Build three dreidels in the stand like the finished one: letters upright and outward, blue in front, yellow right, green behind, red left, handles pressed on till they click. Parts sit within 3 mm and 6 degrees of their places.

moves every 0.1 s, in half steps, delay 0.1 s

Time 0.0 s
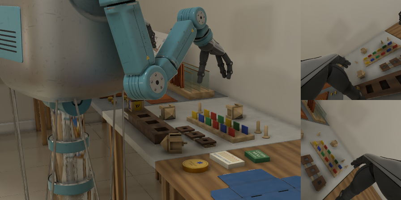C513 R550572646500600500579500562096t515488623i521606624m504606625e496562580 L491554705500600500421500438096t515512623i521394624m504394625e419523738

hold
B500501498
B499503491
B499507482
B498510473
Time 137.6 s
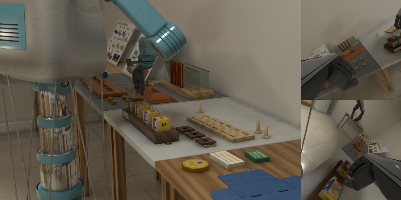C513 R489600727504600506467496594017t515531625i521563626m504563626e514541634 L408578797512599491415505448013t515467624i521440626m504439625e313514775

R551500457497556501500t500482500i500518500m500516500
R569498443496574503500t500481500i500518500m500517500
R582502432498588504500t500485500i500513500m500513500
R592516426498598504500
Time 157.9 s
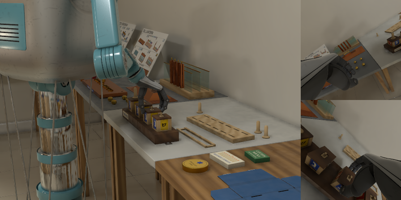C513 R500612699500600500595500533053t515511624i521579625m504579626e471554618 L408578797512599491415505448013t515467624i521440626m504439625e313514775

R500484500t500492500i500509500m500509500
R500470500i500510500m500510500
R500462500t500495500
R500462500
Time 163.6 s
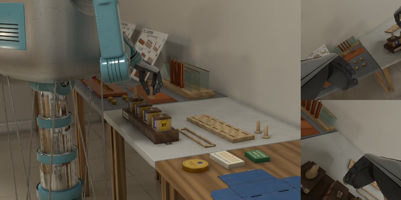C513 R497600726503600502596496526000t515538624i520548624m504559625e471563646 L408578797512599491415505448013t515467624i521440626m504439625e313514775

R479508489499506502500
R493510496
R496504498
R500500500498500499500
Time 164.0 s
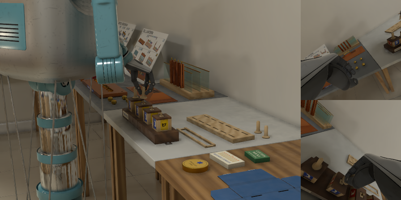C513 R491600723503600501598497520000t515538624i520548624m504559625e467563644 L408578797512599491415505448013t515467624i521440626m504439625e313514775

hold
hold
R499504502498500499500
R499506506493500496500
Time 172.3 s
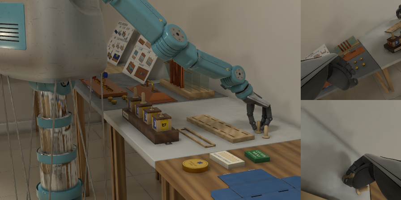C513 R596627686500600500598500520007t516535625i521558626m504557626e515544651 L408578797512599491415505448013t515467624i521440626m504439625e313514775

Rt500508497i500496498m500498498
Rt501514495i499493497m500496497
R500498500t501517494i499490496m500494497
R498486499500496500500
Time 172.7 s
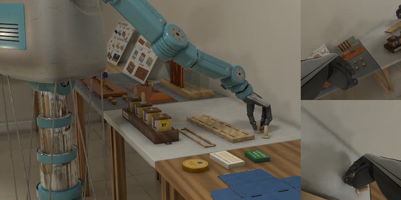C513 R595627686500600500598500520004t516537624i521557625m504557625e515544651 L408578797512599491415505448013t515467624i521440626m504439625e313514775

R494476499500490500500t500510497i500494498m500495498
R485474499500476500500
R472476502500458500500
R457474501500440500500i499494498m501495498
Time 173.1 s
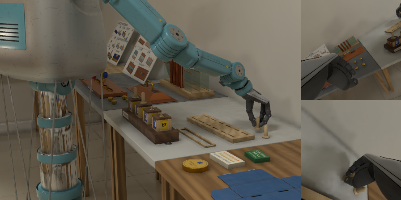C513 R594623686500600500596500528003t516538624i521556625m503557625e515543645 L408578797512599491415505448013t515467624i521440626m504439625e313514775

R445470499502426501500t500512495i499493497m501494497
R433468495502418501500t501514495i499492497
R425468493502416501500i499491497
R410466492502414501500
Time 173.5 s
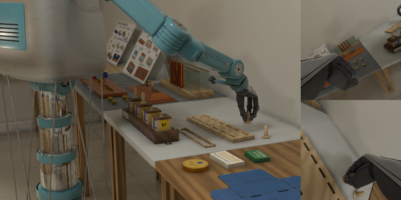C513 R583617686501600500571499570003t516538624i521556625m504557625e517535629 L408578797512599491415505448013t515467624i521440626m504439625e313513775

R397464490504410502500
R384464486504410502500
R374464483504410502500
R361464478502410501500
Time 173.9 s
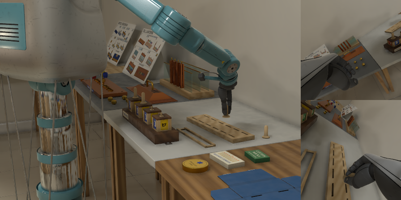C513 R562610683501600501516499599003t516538624i521555625m504556625e516527617 L408578797512599491415505448013t515467624i521440626m504439625e313514775

R349464475502410501500
R343466474501414503500
R346468473503418504500
R366474476501432503500e511454488
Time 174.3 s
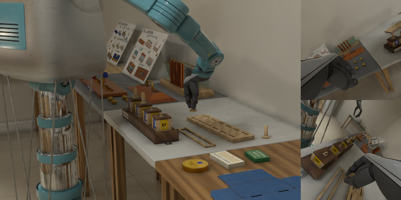C513 R532602679500600502454498589003t516538624i521555625m504556625e514516607 L408578797512599491415505448013t515467624i521440626m504439625e313514775

R397480481501448503500e513466497
R437494488501466503500
R467506494501482503500
R486508497499494502500t500512496i500493497
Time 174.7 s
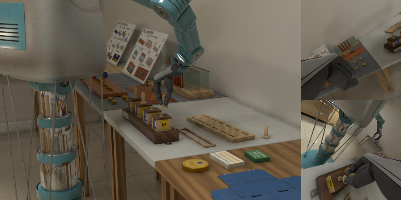C513 R509599675498600503424497564003t516538624i521555625m504556625e516509605 L408578797512599491415505448013t515467624i521440626m504439625e313513775

Rt499509497i500495498m501495498
R500500500499500502500
hold
Rm500495498
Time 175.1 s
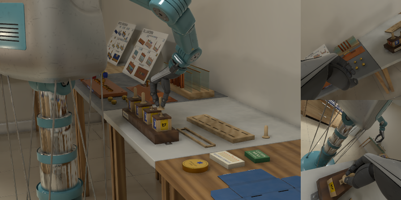C513 R508600674497600502422496562003t515538624i521555625m504557625e515511606 L408578797512599491415505448013t515467624i521440626m504439625e313514775

R500502500501500498500
R501506498500500496500
R501508498500500496500
R501510498
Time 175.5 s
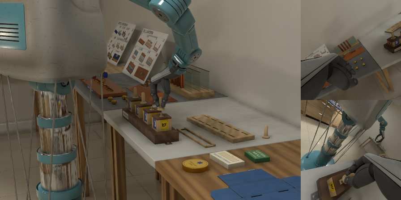C513 R508600674498600503422497562003t515538624i521555625m504557626e515511605 L408578797512599491415505448013t515467624i521440626m504439625e313514775

R500510500501500498500
R500510500
R500510500
R502510501
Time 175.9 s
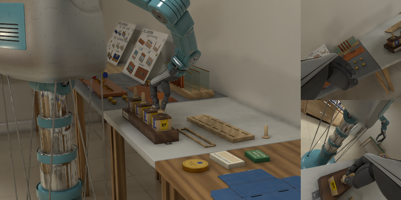C513 R508602674500600503422498562003t515538624i521555625m504557626e514513605 L408578797512599491415505448013t515467624i521440626m504439625e313514775

R500510500
R500510500
R500508500
hold
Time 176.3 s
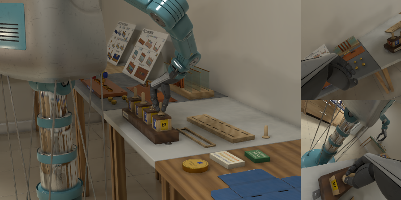C513 R508604674500600503422498562003t515538624i521555625m504557626e513515606 L408578797512599491415505448013t515467624i521440626m504439625e313514775

hold
hold
R500502500
R500506500
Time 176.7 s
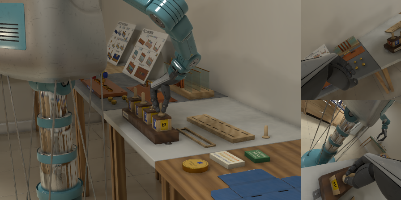C513 R508605674500600503422498562003t515538624i521555625m504557626e513515606 L408578797512599491415505448013t515467624i521440626m504439625e313514775

R500508500
R500510500
R500512500t500511496i499494498m501494497
R500514500t501513495i499493497
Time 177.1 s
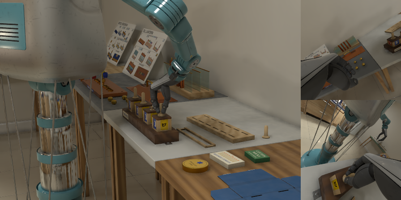C513 R508606674500600503422498562003t515538624i521555625m504556625e513516606 L408578797512599491415506448013t515467624i521440626m504439625e313514775

R500518500t501515495i499492497m500494497
R501520498i499493497
R501520498i499493497m500495498
R504514502
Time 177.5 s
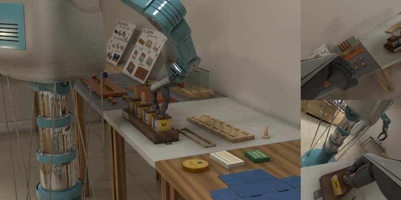C513 R507607674499600503422498562001t518539624i521553624m504556625e512518606 L408578797512599491415506448013t515467624i521440626m504439625e313514775

R502500501
hold
hold
hold
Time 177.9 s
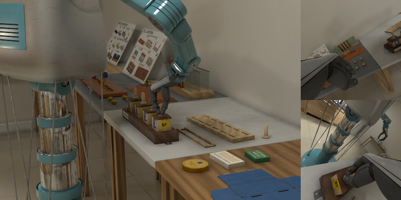C513 R508607674500600503422498562001t518539624i521553624m504557625e512517606 L408578797512599491415505448013t515467624i521440626m504439625e313514775

hold
hold
R504502502500502500500t499507498i500497499m500496499
Rt500501500i500499500m500499500
Rt500499500i500501500m500501500
